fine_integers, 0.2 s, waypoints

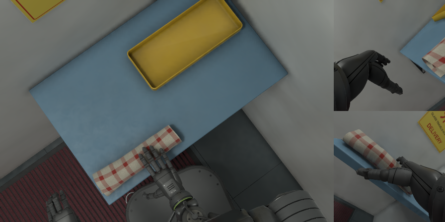R 255 1 6, 44 8 -90, 88 17 44, 81, tips 80 11 79, 23 122 76, 4 130 81, -14 123 79, -34 104 71. L 267 254 91, 45 8 -89, -88 -8 -46, 75, tips 13 5 105, 17 -81 107, 3 -83 105, -11 -83 102, -23 -82 89. Base. Camera 257 -40 1296, 12 -4 -99, -40 -92 -1
25454,51,637,17874,21600,5008,8060,8042,1136,7925,2331,12246,7619,393,13035,8094,-1446,12316,7944,-3358,10355,7095,26671,25372,9114,-20266,18364,-4092,7469,1271,499,10471,1733,-8148,10652,326,-8312,10548,-1085,-8326,10240,-2322,-8214,8883,0,0,0

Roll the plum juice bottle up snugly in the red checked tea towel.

27327,825,2458,18491,22265,3846,8060,7410,369,8398,2320,12305,7671,383,13038,8087,-1464,12093,8244,-3303,10340,7158,26706,25369,9104,-20264,18365,-4084,7406,1260,458,10440,1739,-8394,10517,352,-8297,10519,-1091,-8266,10270,-2353,-8243,8876,34,-55,7
